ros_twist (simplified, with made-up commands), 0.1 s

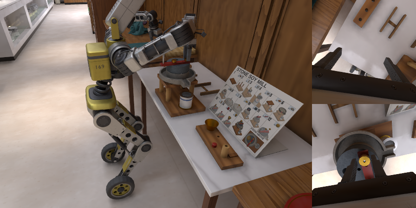R 428 -108 284, 0 0 -100, -3 -100 0, 36. L 385 301 252, 24 9 -97, 34 -94 0, 110. Base. Camera -108 -1144 697, 27 80 -54, 95 -31 1

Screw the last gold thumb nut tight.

right_twist: {linear: {x: -0.004, y: 0.001, z: 0.000}, angular: {x: 0.00, y: 0.00, z: 2.14}}
right_gripper: {position: 0.036}
left_twist: {linear: {x: 0.000, y: 0.000, z: 0.000}, angular: {x: 0.00, y: 0.00, z: 0.00}}
left_gripper: {position: 0.110}
cmd_vel: {linear: {x: 0.000, y: 0.000}, angular: {z: 0.00}}
